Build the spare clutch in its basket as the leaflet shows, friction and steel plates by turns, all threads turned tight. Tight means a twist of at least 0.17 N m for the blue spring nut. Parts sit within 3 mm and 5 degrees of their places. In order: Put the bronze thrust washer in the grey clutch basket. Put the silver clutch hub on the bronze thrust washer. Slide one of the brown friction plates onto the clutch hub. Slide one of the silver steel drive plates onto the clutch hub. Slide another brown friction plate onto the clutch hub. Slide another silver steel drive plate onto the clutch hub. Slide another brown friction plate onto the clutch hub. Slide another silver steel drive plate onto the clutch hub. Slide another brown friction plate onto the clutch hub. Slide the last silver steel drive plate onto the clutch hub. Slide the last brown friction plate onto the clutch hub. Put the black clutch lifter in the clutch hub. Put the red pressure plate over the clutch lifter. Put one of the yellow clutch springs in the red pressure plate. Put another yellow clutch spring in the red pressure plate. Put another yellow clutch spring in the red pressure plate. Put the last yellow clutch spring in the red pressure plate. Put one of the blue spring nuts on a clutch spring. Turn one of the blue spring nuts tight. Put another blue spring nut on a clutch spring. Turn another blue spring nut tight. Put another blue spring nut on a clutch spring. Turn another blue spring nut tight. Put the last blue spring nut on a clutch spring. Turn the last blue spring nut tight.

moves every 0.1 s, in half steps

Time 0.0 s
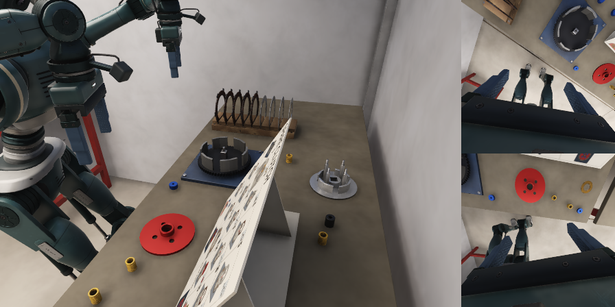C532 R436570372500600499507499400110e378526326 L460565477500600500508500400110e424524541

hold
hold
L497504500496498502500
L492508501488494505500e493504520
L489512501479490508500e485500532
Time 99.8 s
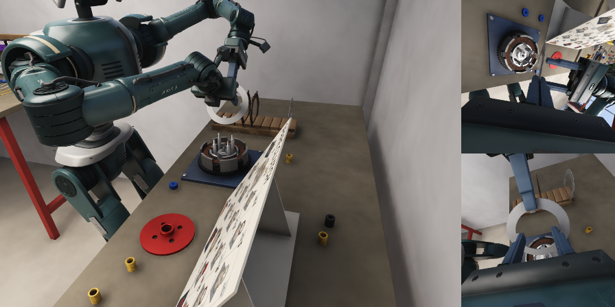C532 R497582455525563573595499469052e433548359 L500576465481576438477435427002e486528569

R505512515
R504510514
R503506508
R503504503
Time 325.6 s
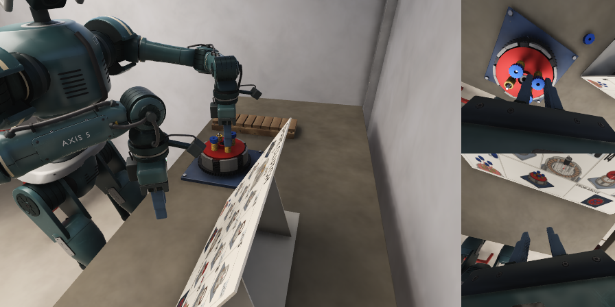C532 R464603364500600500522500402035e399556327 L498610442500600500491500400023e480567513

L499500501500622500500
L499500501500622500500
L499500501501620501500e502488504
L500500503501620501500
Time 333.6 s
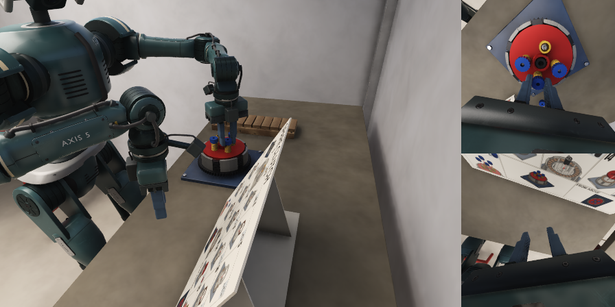C532 R464603364500600500522500402035e399556327 L497610442500600500592500540023e481558515

hold
hold
L500500500500450500510
L500500500500400500509
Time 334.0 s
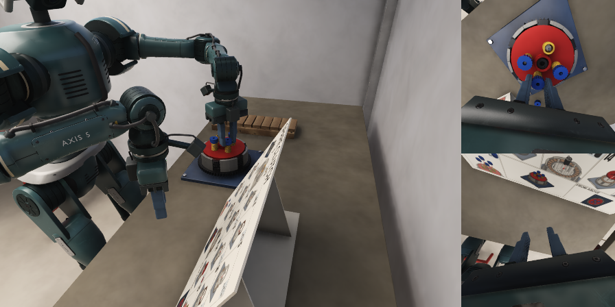C532 R464603364500600500522500402035e399556327 L498610442500600500580500560029e481558515

L500500500500382500500
L500500500500380500500
L500500500500380500500
L500502500500380500500e500504497
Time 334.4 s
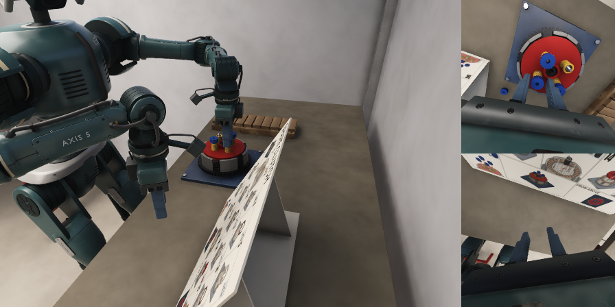C532 R464603364500600500522500402035e399556327 L498610442500600500504500600032e481560515

L500500500500380500500
L500500500500380500500
L500500500500380500500e500504497
L500500500501380501500
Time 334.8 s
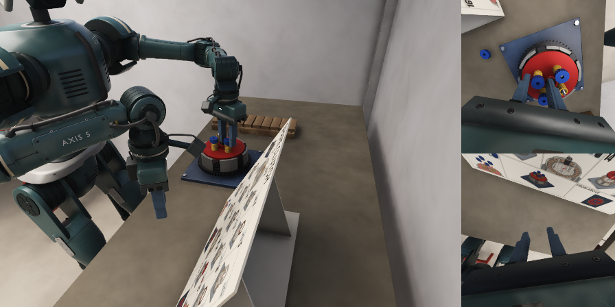C532 R464603364500600500522500402035e399556327 L498610442500600500424500566032e480561515

L499500499501380501500
L499502499501380499500
L500500500501380499500e500504497
L500500500500380500500
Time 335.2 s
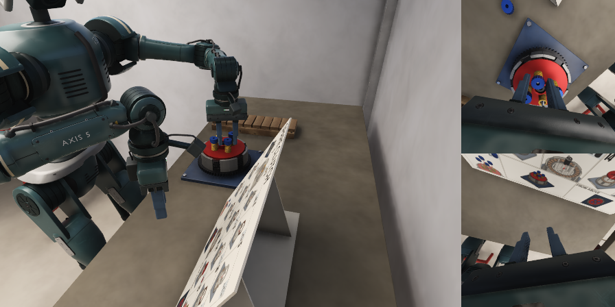C532 R464603364500600500522500402035e399556327 L497610442500600500402500482032e480563514

L500500500500380500500
L500500500500380500500
L500500500500380500500e500504497
L500500500500380500500
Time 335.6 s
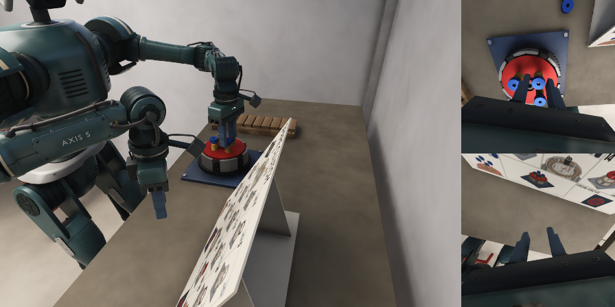C532 R464603364500600500522500402035e399556327 L498610442500600500452500412032e480565514

L500500500500380500500
L500500500500380500500
L500500500500380500500
L500500500500380500500
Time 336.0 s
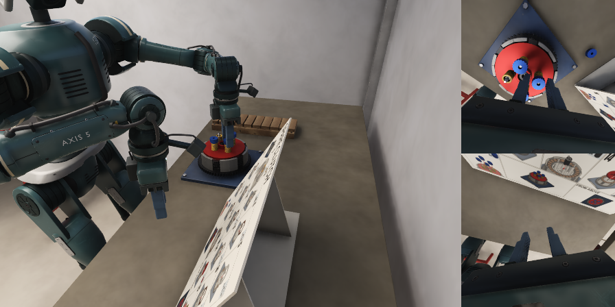C532 R464603364500600500522500402035e399556327 L498610442500600500538500408032e479568513

L500500500500380500500e499508499
L500500500500380500500
L500500500500380500500
L500500500500388500500
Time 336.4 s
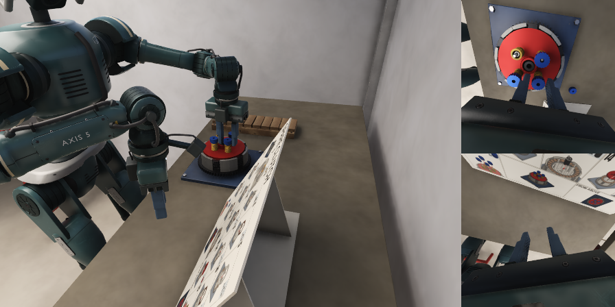C532 R464603364500600500522500402035e399556327 L498610442500600500596500471032e479571513

L500500500500428500500
hold
hold
hold
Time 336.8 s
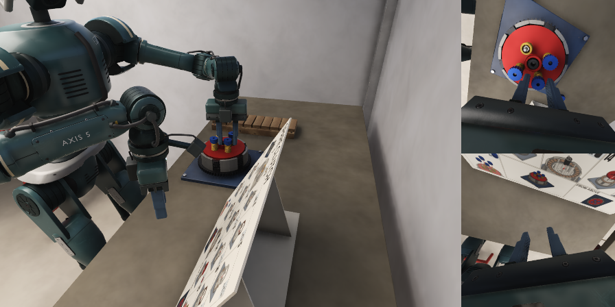C532 R464603364500600500522500402035e399556327 L497610442500600500600500492032e478572512

L500500500500546500468
L500500500500592500500e504482504
L500500500500610500500
L500500500500612500500
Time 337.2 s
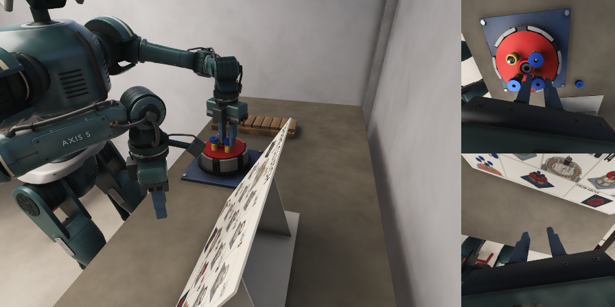C532 R464603364500600500522500402035e399556327 L498610442500600500575500434023e479569513

L500500500500614500500
L500500500500612500500
L499500501500612500500e503484505
L499500501500612500500
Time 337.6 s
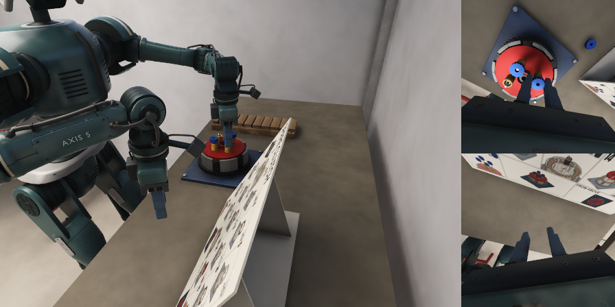C532 R464603364500600500522500402035e399556327 L498610442500600500501500400023e479567513

L499500501500612500500
L499500501500612500500
L499500501500614500500
L499500501500614500500e502488504
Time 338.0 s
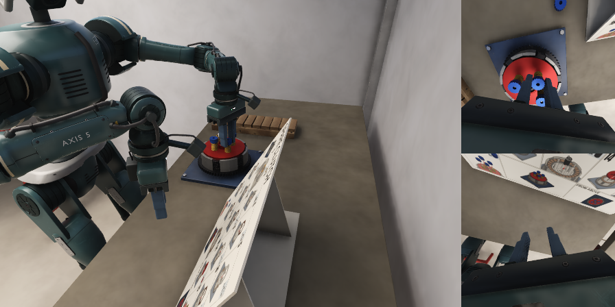C532 R464603364500600500522500402035e399556327 L498610442500600500427500432023e480565514

L500500503500612500500
L500500503500612500500
L500500503500612500500
L500500503501612501500e501488501
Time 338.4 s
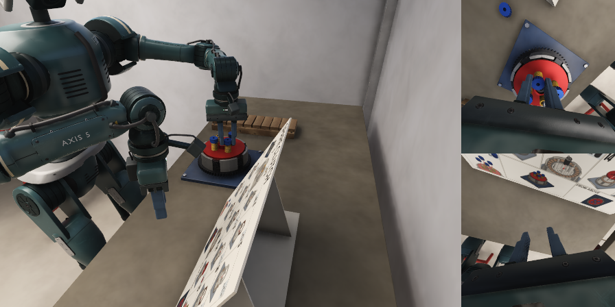C532 R464603364500600500522500402035e399556327 L497610442500600500400500509023e480563514

L500500503501612501500
L500500503500612500500
L500500503500612500500
L500500503501612501500
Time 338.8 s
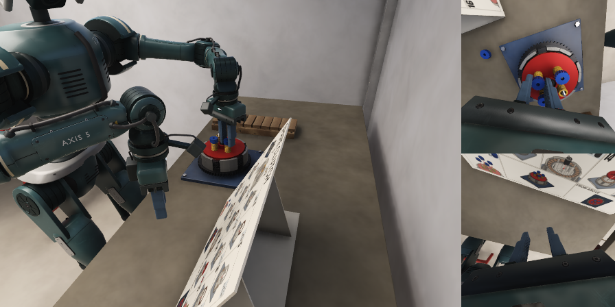C532 R464603364500600500522500402035e399556327 L497610442500600500439500580023e480562514

L501500501501612501500e501488501
L501500501500606500500
L501500501500580500500
L501500501500554500500
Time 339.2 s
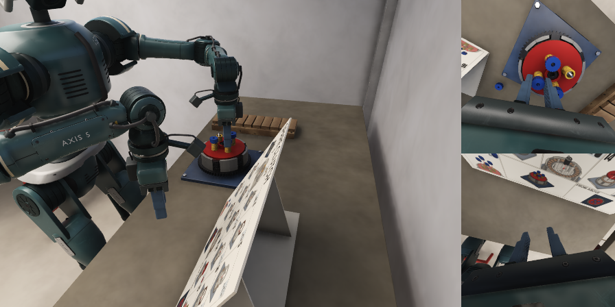C532 R464603364500600500522500402035e399556327 L497610442500600500502500600023e481560515

L501500501500542500500
L501500501500536500500
L500500503500526500500
L499500501500518500500
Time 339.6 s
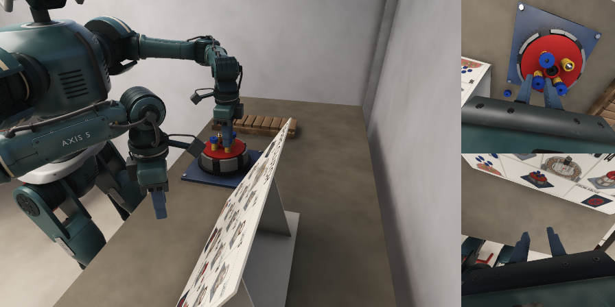C532 R464603363500600501522500402035e399556327 L498610442500600500524500597023e481560515

L499500501500514500500
L500500503500512500500
L500500503500512500500
L500500503500514500500
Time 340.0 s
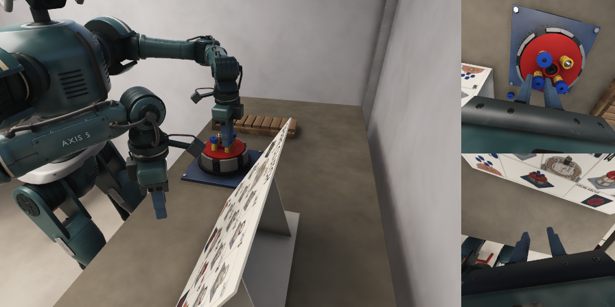C532 R464603363500600501522500402035e399556327 L498610442500600500533500595023e481560515

L500500503500514500500
L500500503500512500500
L500500503501512501500
L500500503501514501500
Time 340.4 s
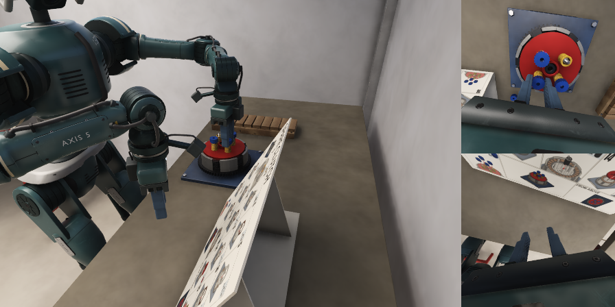C532 R464603364500600500522500402035e399556327 L498610442499600500541500591023e481560515

L500500503501514499500
L500500503501512499500
L500500503500512500500
L500500503500514500500
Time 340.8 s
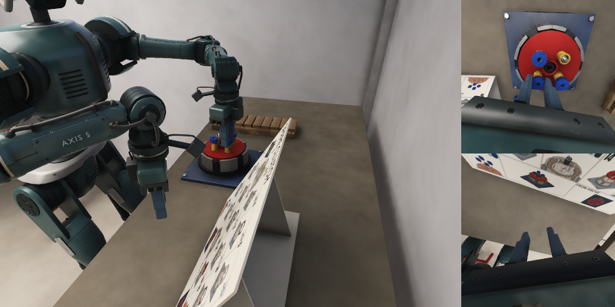C532 R464603364500600501522500402035e399556327 L498610442500600500549500587023e481560515

L500500503500514500500
L500500503500514500500
L500500503500514500500
L500500503500514500500
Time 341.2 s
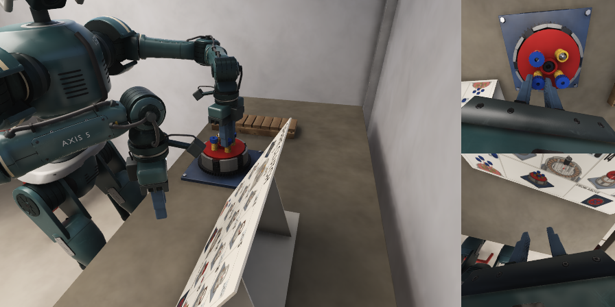C532 R464603364500600501522500402035e399556327 L498610442500600500557500582023e481560515

L500500503500512500500e501492499
L500500503500512500500
L500500503500514500500
L501500501500514500500
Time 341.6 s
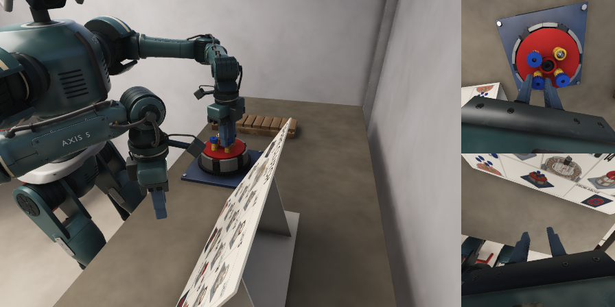C532 R464603364500600500522500402035e399556327 L497610442500600500564500577023e481559515

L501500501500514500500
L500500503500514500500
L500500503500514500500
L500500503500514500500
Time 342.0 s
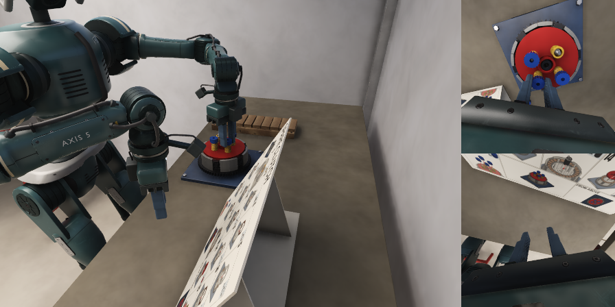C532 R464603364500600501522500402035e399556327 L497610442500600500571500571023e481559515

L501500501501514499500
L500500500500496500500
hold
hold
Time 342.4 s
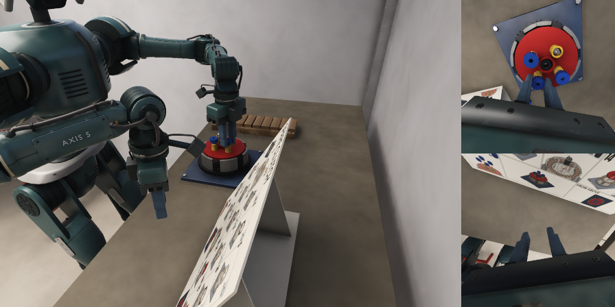C532 R464603364500600500522500402035e399556327 L498610442500600500571500571023e481559515

hold
hold
L500500500500498500516
hold
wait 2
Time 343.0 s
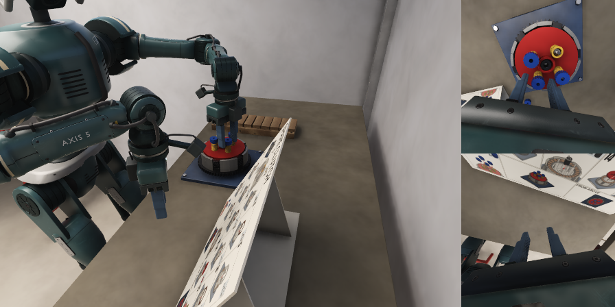C532 R464603364500600500522500402035e399556327 L498610442500600500570500571039e481559515

L500496500
L500486500500498500500
L503478497499492501500
L508472491497480503500
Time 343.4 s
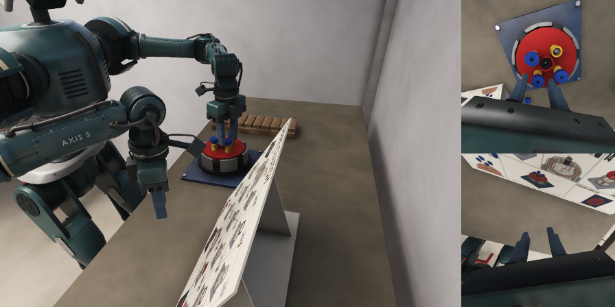C532 R464603364500600500522500402035e399556327 L498608442500600499568501573039e481558515

L513476485499464504500
L520488478498448506500
L525500472496438507500
L528506471495432509500
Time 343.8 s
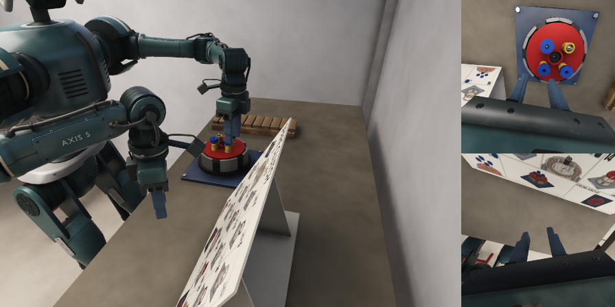C532 R464603364500600500522500402035e399556327 L502605437496600496538505592039e481558510

L529508470495428509500e500502473
L528508469495428509500
L528510469496430507500
L527514473496430507500
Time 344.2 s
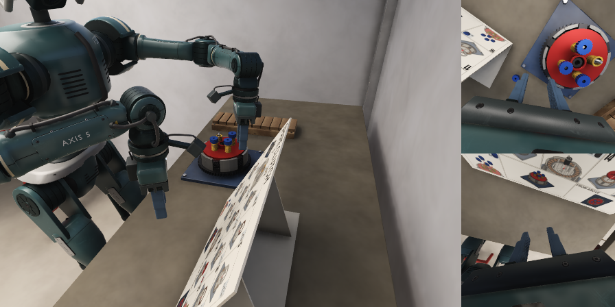C532 R464603364500600500522500402035e399556327 L508607431493599490486509599039e481559504

L525520474495428509500
L524526476495428509500
L524528476496428507500
L523528477496428507500e496512486
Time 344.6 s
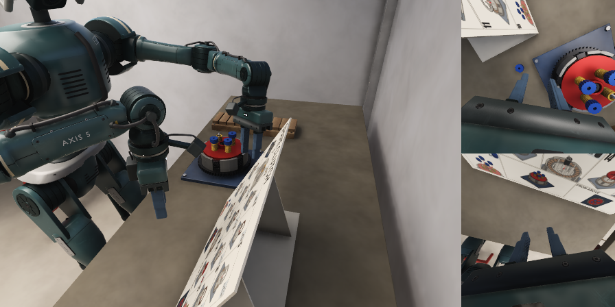C532 R464603364500600500522500402035e399556327 L514612425494598483437509577039e480562500

L521528479495428509500e496510489
L521528479495428509500e495514488
L523530477495428509500e495516482
L524530479496428507500e494514479
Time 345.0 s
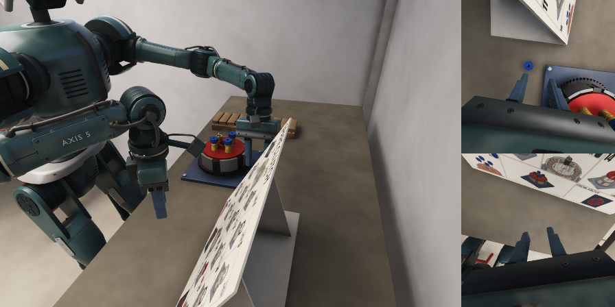C532 R464603364500600500522500402035e399556327 L518618421498597477406506533039e479565496

L523528480496432507500e493512481
L522528482495436506500
L517524483495446506500
L512514489498462506500
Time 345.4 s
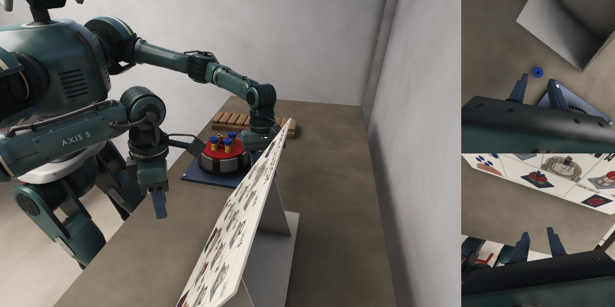C532 R464603364500600500522500402035e399556327 L523624417505597475401501486039e477568492

L505508494499478501500
hold
L501502501500498500500
hold
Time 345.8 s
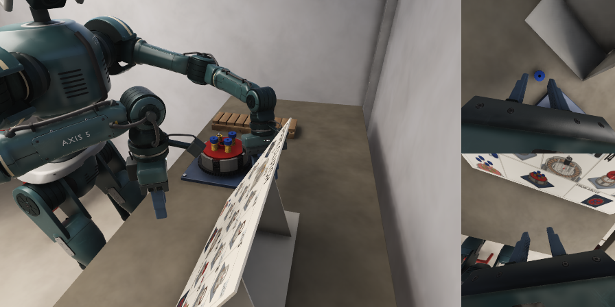C532 R464603364500600500522500402035e399556327 L524625416506597475403500476039e477569491

hold
L498506496500502500507
L497516492
L495528490
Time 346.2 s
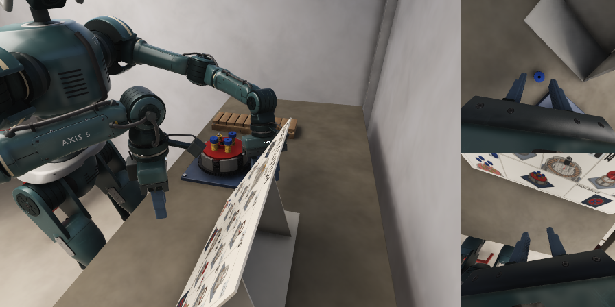C532 R464603364500600500522500402035e399556327 L524627415506597475403500477046e477569490

L497534492
L500530497
L500522500
L500512500
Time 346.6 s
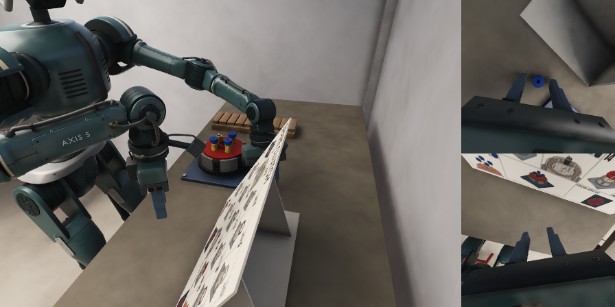C532 R464603364500600500522500402035e399556327 L523633414506597475403500477046e475572488

hold
hold
L500500500500502500460
L500500500500502500460
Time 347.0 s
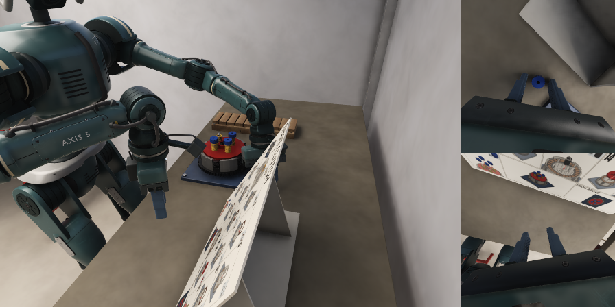C532 R464603364500600500522500402035e399556327 L523634414506597475403500478037e475572488

L500500500500500500460
L500500500500500500467
hold
hold
L500498500
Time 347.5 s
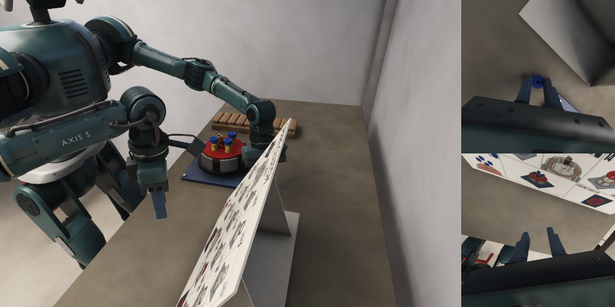C532 R464603364500600500522500402035e399556327 L523634414506597475402500478023e475572488

L500492500
L501484501
L505474510
L508468521
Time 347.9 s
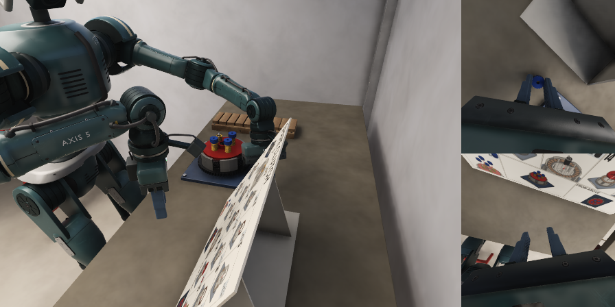C532 R464603364500600500522500402035e399556327 L523630415506597475402500478023e476571489

L520470541500498500500
L528478562e515486553
L536486577
L538494584
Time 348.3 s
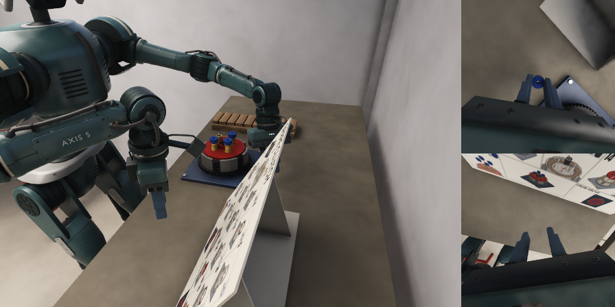C532 R464603364500600501522500402035e399556327 L529625427506597475403500477023e479569499

L533506575
L526516558
L516524536
L508528518500498500500
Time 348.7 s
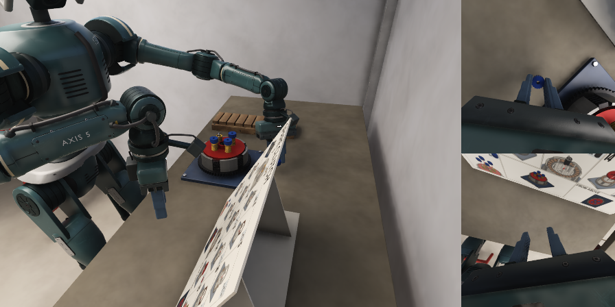C532 R464603364500600500522500402035e399556327 L535628440506597475403500477023e479570507

L503524505
L501516501
hold
hold
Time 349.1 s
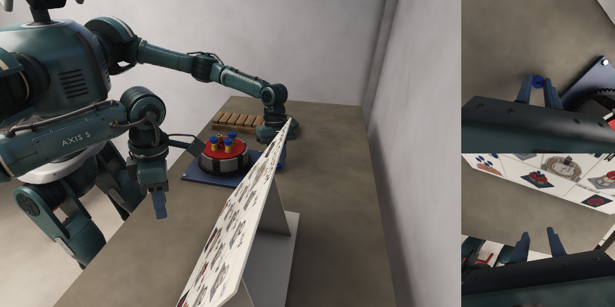C532 R464603364500600500522500402035e399556327 L535632441506597475403500476023e478572507

hold
L499502499
L500504500
L500508500
L500508500
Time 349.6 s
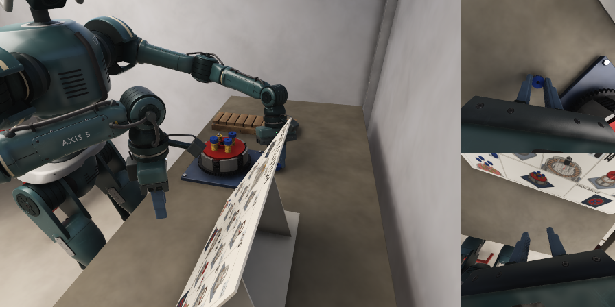C532 R464603364500600500522500402035e399556327 L535633441506597475403500476023e478572507

L499510499
L500510500
L500508500
L500500500
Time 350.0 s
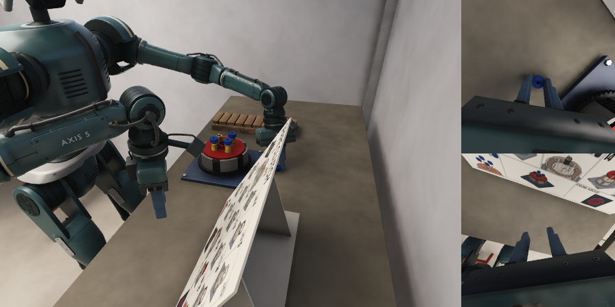C532 R464603364500600500522500402035e399556327 L535634441506597475403500476023e478573507

hold
hold
hold
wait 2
L500500500500500500523
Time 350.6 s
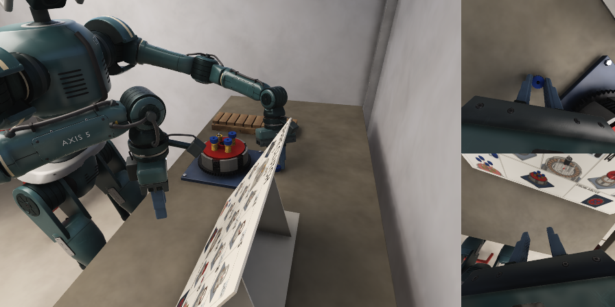C532 R464603364500600500522500402035e399556327 L535634441506597475403500476023e478573507

hold
hold
hold
hold
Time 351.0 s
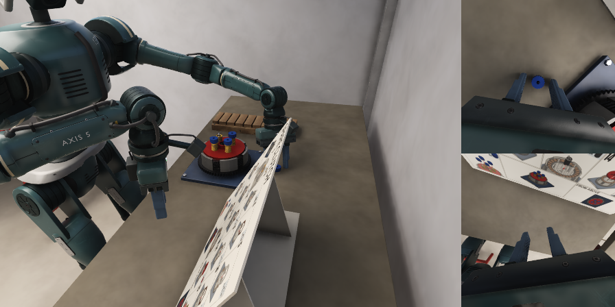C532 R464603364500600500522500402035e399556327 L535634441506597475403500476046e478573507

hold
L500496500
L500490500
L500482503500498500500
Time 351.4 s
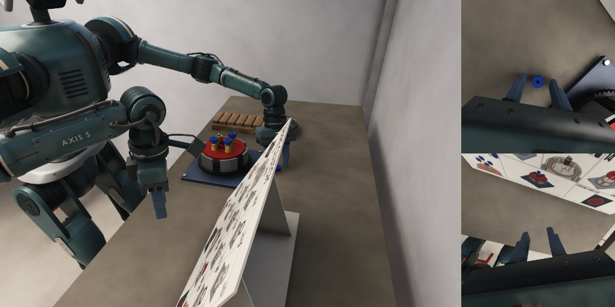C532 R464603364500600500522500402035e399556327 L535632441506597475403500476046e478573507

L499474504501490501500
L502472504502478504500
L501478501503464505500
L501486501503450508500
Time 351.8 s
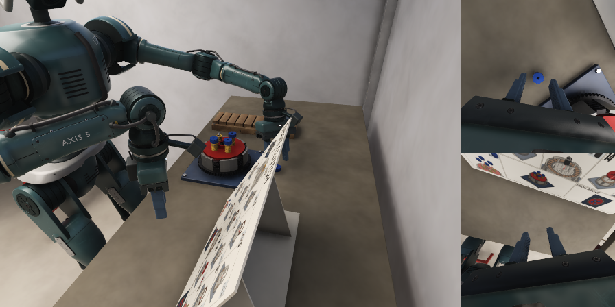C532 R464603364500600500522500402035e399556327 L535627442508597478410498457046e479570508

L501494499505438510500
L501498499505434510500
L501500499505432510500
L501498499505432510500e501490477
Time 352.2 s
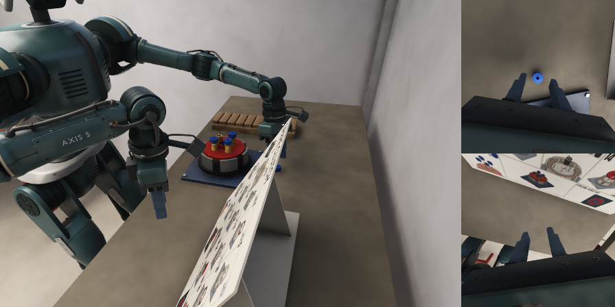C532 R464603364500600500522500402035e399556327 L535626441510598486442494419046e479570505

L501498499505432512500
L501498499504432511500
L500500497505432510500
L500498497505432510500
